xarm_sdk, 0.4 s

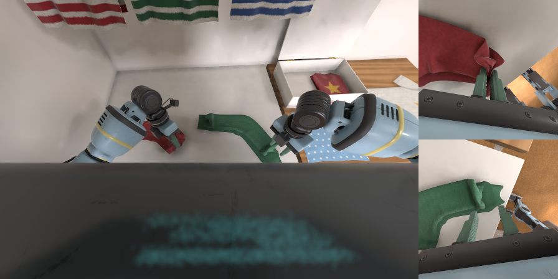R 379 -243 214, 0 0 -100, -84 -54 -1, 40. L 417 131 168, -24 -27 -93, -64 -68 36, 8. Base. Head 0 62. Camera 136 0 728, 47 0 -88, 0 -100 0
right.set_servo_cartesian([378.9, -242.8, 214.0, -179.7, 0.0, -57.5])
right.set_gripper_position(307)
left.set_servo_cartesian([416.9, 130.9, 167.8, 159.0, -0.2, -42.8])
left.set_gripper_position(62)
base.move(0.0, 0.0, 0.0)
head.move(0.0, 61.9)

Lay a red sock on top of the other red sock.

right.set_servo_cartesian([379.0, -242.8, 214.2, -179.7, 0.0, -57.5])
left.set_servo_cartesian([426.3, 141.4, 173.2, 146.7, -0.4, -42.7])
left.set_gripper_position(47)
